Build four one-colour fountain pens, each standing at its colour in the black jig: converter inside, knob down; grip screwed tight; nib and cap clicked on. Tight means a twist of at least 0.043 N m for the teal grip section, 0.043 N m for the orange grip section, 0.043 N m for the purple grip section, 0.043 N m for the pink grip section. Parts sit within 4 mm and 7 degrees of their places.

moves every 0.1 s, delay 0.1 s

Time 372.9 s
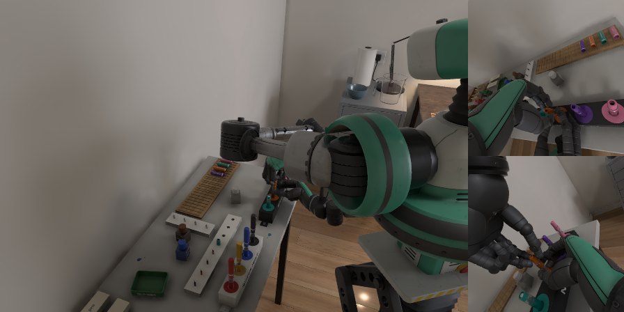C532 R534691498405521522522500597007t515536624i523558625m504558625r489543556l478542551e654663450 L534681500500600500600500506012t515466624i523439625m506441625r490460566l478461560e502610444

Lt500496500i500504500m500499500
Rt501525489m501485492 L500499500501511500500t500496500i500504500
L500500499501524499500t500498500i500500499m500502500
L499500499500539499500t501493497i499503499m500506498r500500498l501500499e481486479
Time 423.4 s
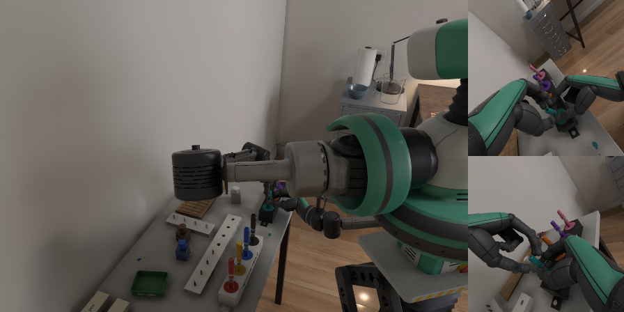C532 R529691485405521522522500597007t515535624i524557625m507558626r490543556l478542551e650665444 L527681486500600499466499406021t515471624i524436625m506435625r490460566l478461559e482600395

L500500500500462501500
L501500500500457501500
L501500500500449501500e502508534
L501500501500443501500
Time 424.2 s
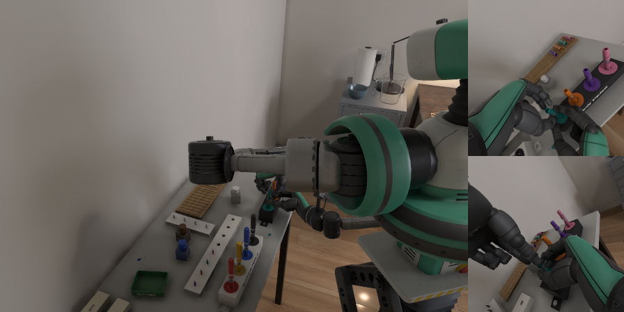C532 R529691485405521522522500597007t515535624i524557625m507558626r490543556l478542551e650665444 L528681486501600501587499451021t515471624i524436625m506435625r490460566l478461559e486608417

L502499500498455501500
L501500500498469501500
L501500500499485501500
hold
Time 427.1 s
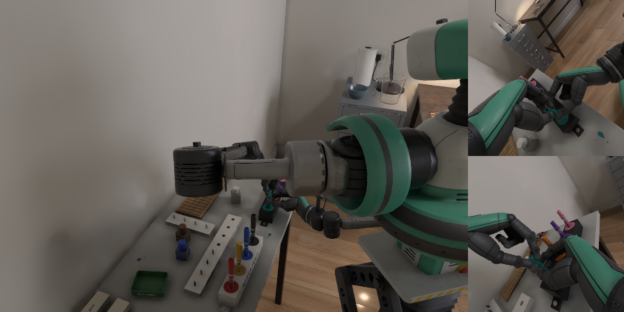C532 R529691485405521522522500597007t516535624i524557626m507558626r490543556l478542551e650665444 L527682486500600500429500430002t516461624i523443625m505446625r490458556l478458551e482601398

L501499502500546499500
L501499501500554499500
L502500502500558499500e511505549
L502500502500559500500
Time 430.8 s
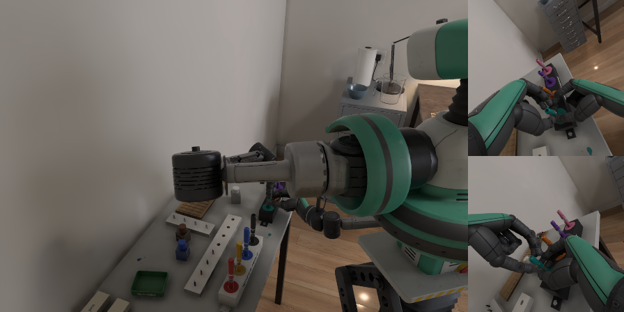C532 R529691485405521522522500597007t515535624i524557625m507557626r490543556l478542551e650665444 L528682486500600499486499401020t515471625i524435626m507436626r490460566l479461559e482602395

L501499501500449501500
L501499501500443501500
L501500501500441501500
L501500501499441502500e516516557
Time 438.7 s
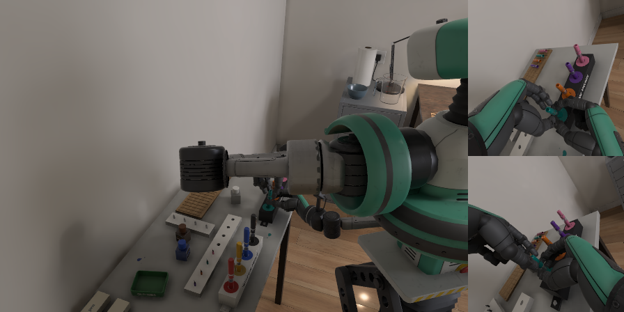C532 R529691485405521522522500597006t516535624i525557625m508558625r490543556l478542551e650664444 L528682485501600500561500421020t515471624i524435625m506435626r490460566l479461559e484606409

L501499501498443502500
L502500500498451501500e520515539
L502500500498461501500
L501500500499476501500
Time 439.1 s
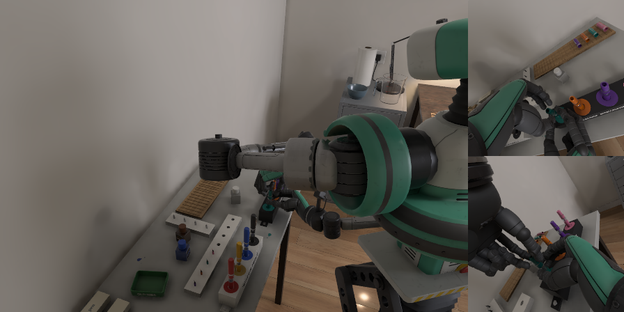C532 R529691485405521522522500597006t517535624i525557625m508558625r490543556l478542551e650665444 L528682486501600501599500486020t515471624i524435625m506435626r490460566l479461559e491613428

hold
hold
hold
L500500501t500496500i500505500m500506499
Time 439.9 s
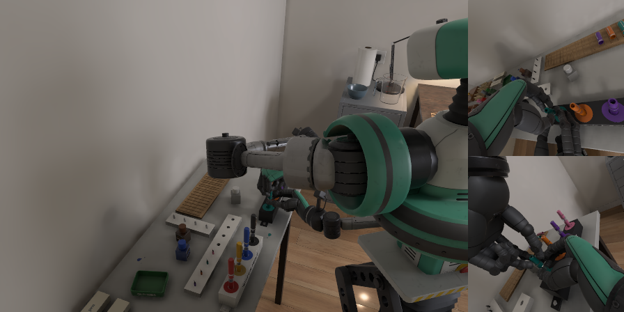C532 R529691485405521522522500597006t517535624i525557625m508558625r490543556l478542551e650665444 L529682486500600499600500506011t516467624i524441625m506441625r490460566l479461559e495615432

L500500500500504499500t500496500i500506500m500505500
L500500500500515499500t500496500i500500499m500500499
Rt503527489i496485494 L500500499500529499500t500496500i499499499m500499499
L499500499501543500500t501495498i499505498m500504498r500500499e483484472
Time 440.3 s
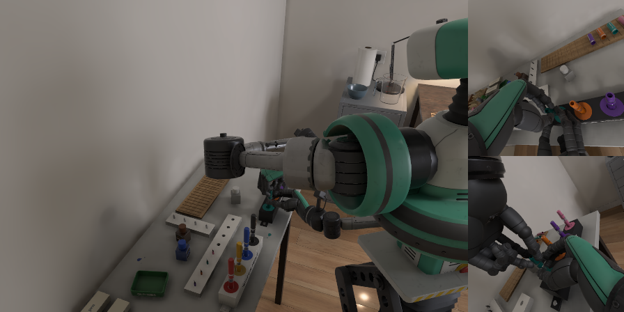C532 R529691485405521522522500597006t517535624i525557625m508557625r490543556l478542551e650665444 L529682486500600499600500492005t515463624i524443626m506443625r490460566l479461559e493614431

L498500499501552500500t501490496i498510497m500508497r500500497l500500498
L498499499501556499500t501485494i498513497m500510497
L499499499501558499500t501484494i498510497r500500497l501500497
L499499500501559499500m500507497r500500497
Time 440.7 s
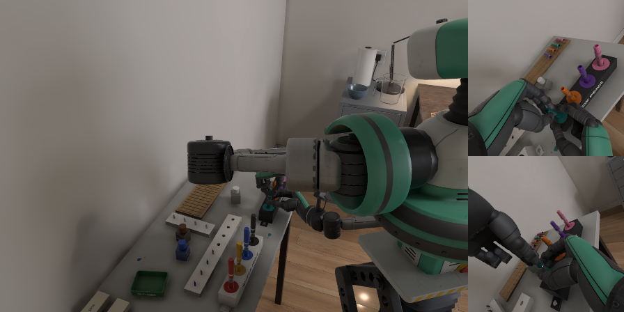C532 R529691485405521522522500597007t516535624i524557625m508557625r490543556l478542551e650664444 L528682486500600499569499427002t516463624i525445626m506446625r490460564l479461557e486608416

L499499500501557499500t500484494r500500497l501499497
L499499500501550498500m499505497r500500497e497487467
L499499501501544498500
L499498501501539499500t496485495m500503499r500499497l500500498
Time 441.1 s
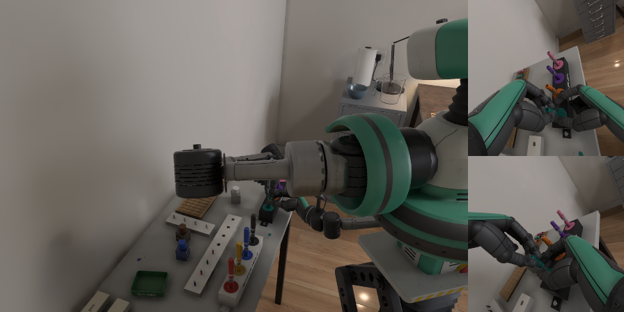C532 R529691485405521522522500597006t516535624i524557625m508558625r490543556l478542551e650665444 L528682486500600499499499400000t519461624i525445626m506448624r490460560l479460554e482602398

L499498502501536499500t498487495m500504498l500500498
L499498502501534499500
L499499502501534499500r500499498l500499499
L499499502500535500500
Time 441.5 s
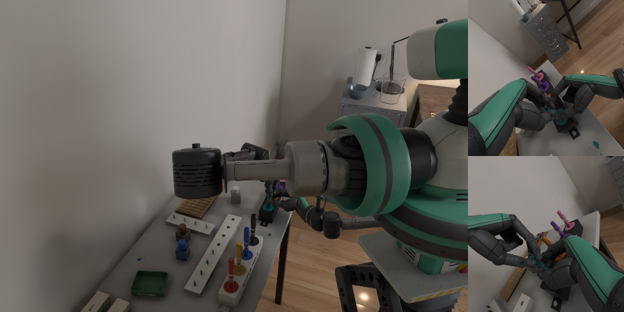C532 R529691485405521522523500597006t517535624i524557625m508558625r490543556l478542551e650665444 L527682486500600499451499413000t521459623i525445626m505452622r490459558l479460552e481600396

L499499502500537500500e501500522
L500499502500538499500r499499499l500499499
Rt501527488 L501498502500543499500
L501499502500551499500
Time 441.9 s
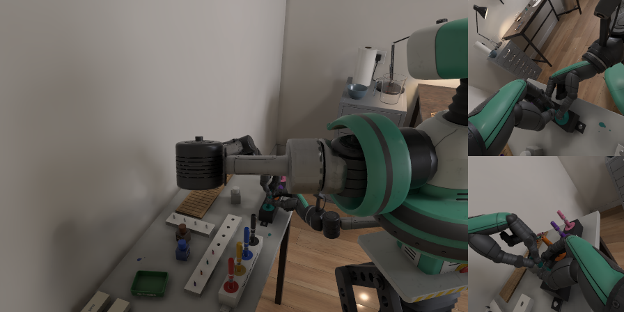C532 R529691485405521522523500597006t517536624i524557626m508558625r490543556l478542551e650664444 L527682487500600499414499449000t522458622i525445626m505454621r490458557l478459551e482600403

L502499503500557499500e510505548
L502498503500559499500
L503498503500559500500e519503553
L503498502500559500500
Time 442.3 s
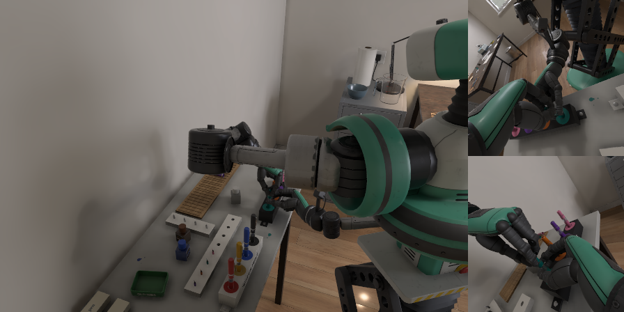C532 R529691485405521522523500597006t517536624i524557626m508558625r490543556l478542551e650665444 L527682487500600500403500525000t525456622i525445626m505456620r490458556l478458551e486603420

L503499501500555500500
L503499501499546500500t492492497i496511496m501497502r500499499e519500532
L503499501499531500500
L502499501499515501500
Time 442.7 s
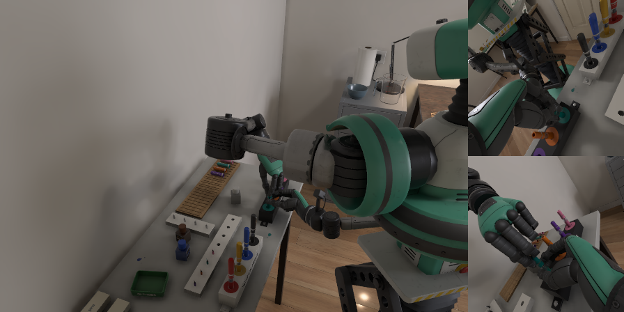C532 R529691485405521522523500597006t516536624i524557626m508558625r490543556l478542551e650665444 L528682487501600500442501582000t527452620i524444626m505458618r490457556l478458551e494604436

L501499501500505501500
hold
hold
Lt492500500i498512496m501494504r500500501l500500501
Lt491508503i499504498m501487506r500501504l501501503
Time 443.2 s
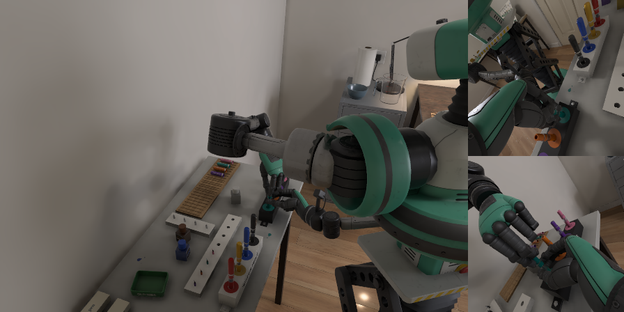C532 R529691485405521522522500597006t516536624i524557626m508558625r490543556l478542551e650665444 L528682488501600500449500586000t527449619i524443627m505459618r490457556l478458551e496603438

Lt489518505i500496499m501480507r500502508l501502507
Lt489521505i500493499m501478506r500501505l500502505
Lt487524506i500495499m501476507
Lt487518503i499498499m501481505r500500502l500500502
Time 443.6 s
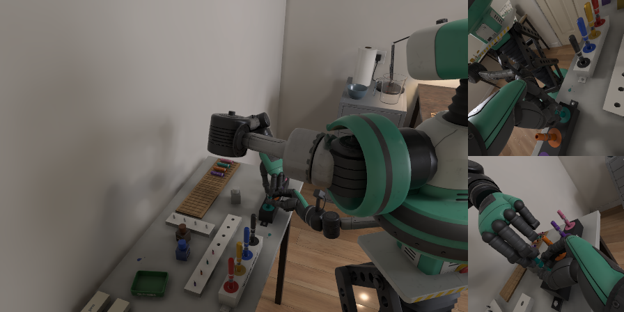C532 R529691485405521522522500597006t516536624i524556625m508558625r490543556l478542551e650665444 L528681488501600500449500586001t524459622i524437626m506447622r490459562l479460556e496603438

L501500499t496505500m500495501
Lt500499500m500502500r500500502
Lt502496499m500505499r500500502l501500501
hold
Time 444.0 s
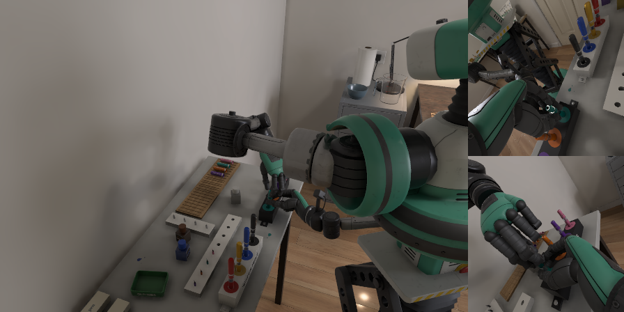C532 R529691485405521522522500598006t516536624i524556625m508558625r490543556l478542551e650665444 L528682488500600500449500586025t513473625i523435625m506432626r490459564l478460558e496603438

L500498500r500501501
L500496500r500501501l500500501
L500490500500498500500
L500483500500495500500
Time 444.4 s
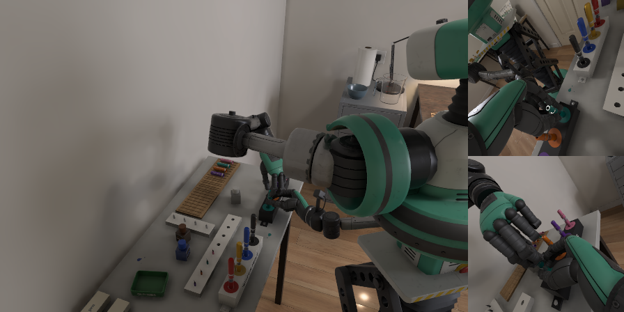C532 R529691485405521522522500598006t516536624i524556625m508558625r490543556l478542551e650665444 L528681488500600500449500586020t515470624i523435625m507435625r490460566l479461559e496603438

L499481500500484500500
L497484500500470501500e487492480
Ri497486494m497486494 L496488501500457500500e483493470
L495492502500448500500e481495461
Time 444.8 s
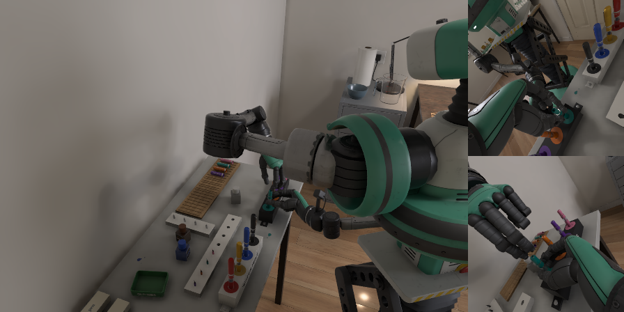C532 R529691485405521522522500598006t516536624i524556625m508558625r490543556l478542551e650665444 L528675488500600500431500572020t515470624i523435625m507435625r490460566l479461560e493601433

L495495501499443500500e481497454
L495496501499441500500e483497449
L495496501500442500500e487496449
L495495501500445500500
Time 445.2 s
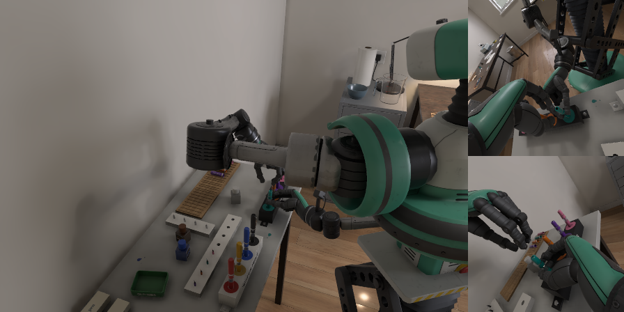C532 R529691485405520522522500598006t515536624i524556625m505558626r490543556l478542551e650665444 L526672489500600499400500503020t515470624i523435625m507435625r490460566l479461560e485599417

L496495501501455500500
L498498501501468500500
L499499501500482500500
L500499501500492500500
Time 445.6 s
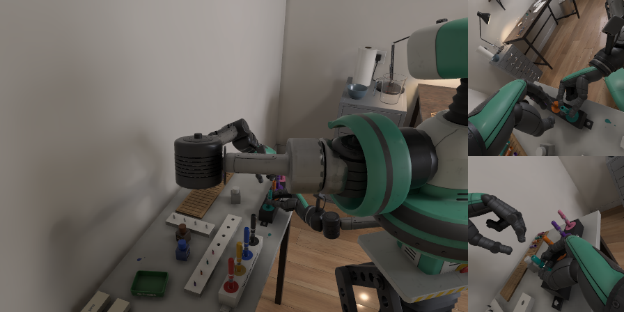C532 R529691485405520522522500598006t515536624i524556625m504558626r490543556l478542551e650664444 L524671489500600500418500442020t515470624i523435625m507435625r490460566l479461560e482598401

hold
hold
hold
Lt500502501i500498501m500501499
Lt500510502i499488502m499508494
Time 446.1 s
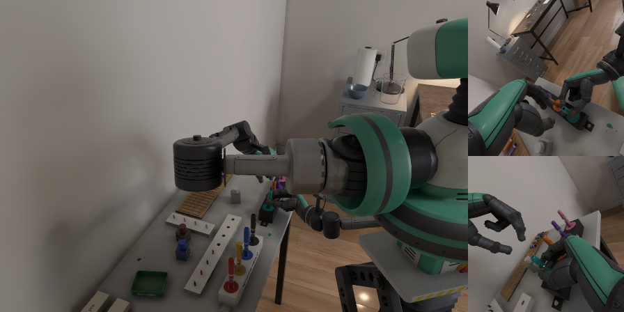C532 R529691485405521522522500598006t515536624i524556625m504558626r490543556l478542551e650664444 L524670490500600500423500437020t515470624i523435625m507435625r490460566l479461560e482598400

Lt500524502i497474502m498518477
Lt500534500i494466499m499519461
Lt501532497i493472496m499511461
Rt503525489 Lm501503475
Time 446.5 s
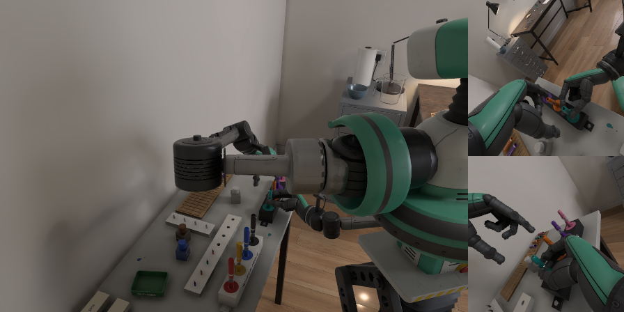C532 R529691485405521522522500598006t515536624i524556625m504558626r490543556l478542551e650664444 L524670490500600500423500437054t515499626i520404627m504456593r490460566l479461560e482598400

Lm501501491
Lt500503499m501500495
hold
hold
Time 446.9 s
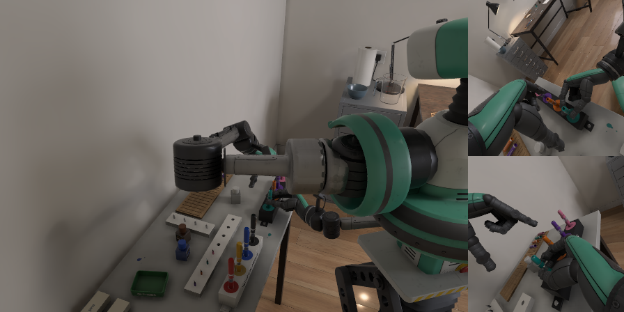C532 R529691485405521522522500598006t515536624i524556625m504558626r490543556l478542551e650664444 L524670490500600500423500437071t515512623i516397624m506457576r490460566l479461560e482598400

Le500505498
Le500509496
Le501512498
Le501511497
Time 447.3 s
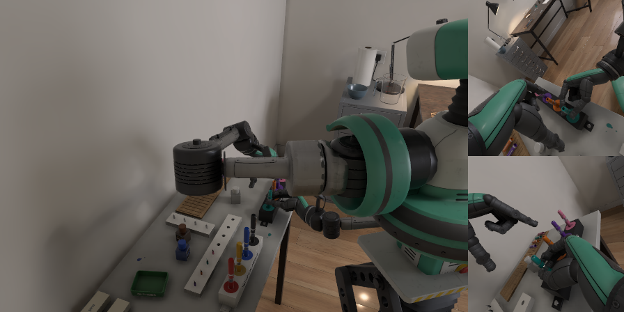C532 R529691485405520522522500598006t515536624i524556625m504558626r490543556l478542551e650665444 L524670490500600500423500437071t515512623i516396624m506456574r490460566l479461560e482600399

L500500499e501510497
Le501511497
Le501510497
Le502512498
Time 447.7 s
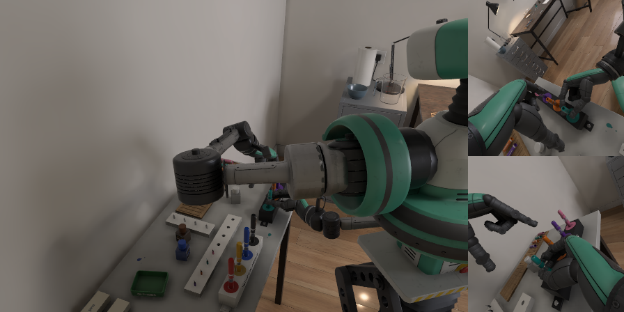C532 R529691485405520522522500598006t515536624i524556625m504558626r490543556l478542551e650665444 L524671489501600500423500437071t515512623i516396624m506456574r490460566l479461560e482604398

Le502512498
Le502512497
Le502513497
Le503515497
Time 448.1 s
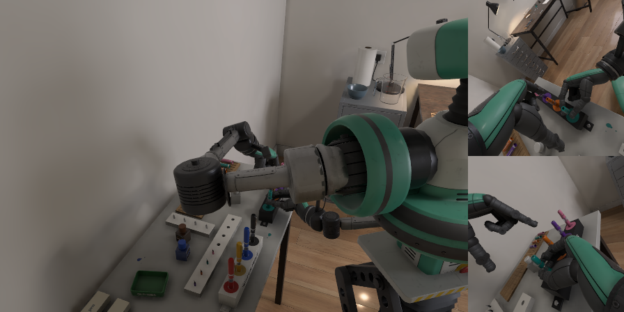C532 R529691485405520522522500598006t515536624i524556625m504558626r490543556l478542551e650664444 L524671489501600500423500437071t515512623i516396624m506456574r490460566l479461560e483609397

Rt502525489i497485493m501486493 Le504518498
Le505519497
L500499500500501501500e507522499
R502500500 Le509525499
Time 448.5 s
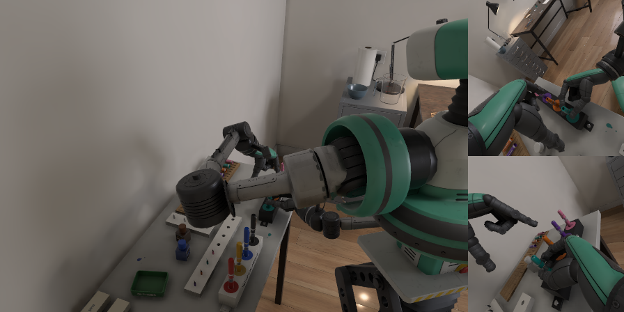C532 R529691485405521522522500598006t515536624i523556625m507558626r490543556l478542551e650665444 L524671489501600500423500437071t515512623i516396624m506456574r490460566l479461560e484616395

Le511529499
Le513531500
Le516534501
L501499501e520536503
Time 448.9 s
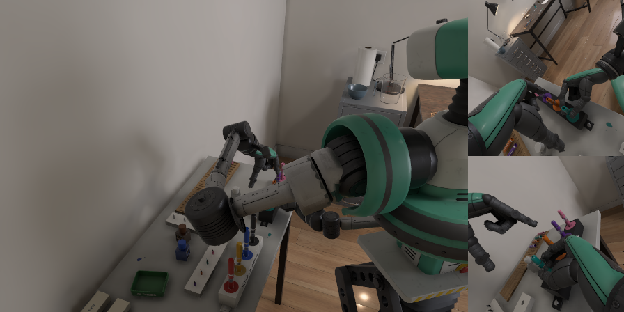C532 R529691485405521522522500598005t515536624i523556625m507558626r490543556l478542551e650664444 L523671489500600500422500437071t515512623i516396624m506456574r490460566l479461560e488627395

Le522535505
L500499500e516523504
hold
hold
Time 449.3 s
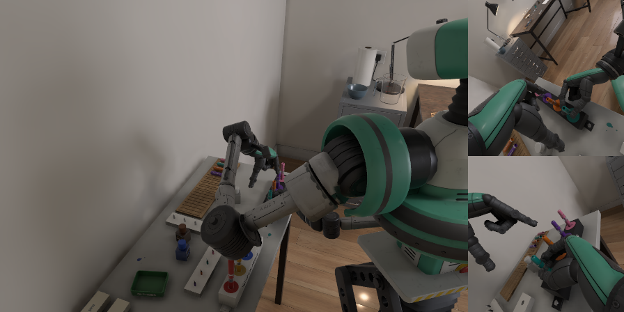C532 R529691485405521522522500598006t515536624i523556625m507558626r490543556l478542551e650665444 L523671489500600499422500437071t515512623i516396624m506456574r490460566l479461560e496640396

hold
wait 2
Rt502519493i498489496m499490496 L496499499500496500500t500493502i500503501
Rt500507498i499496499m500496499 L491498499500491500500t500487502i500508501
Rt500499500i500501500m500501500 L484499497500484500500t500484501i500512501
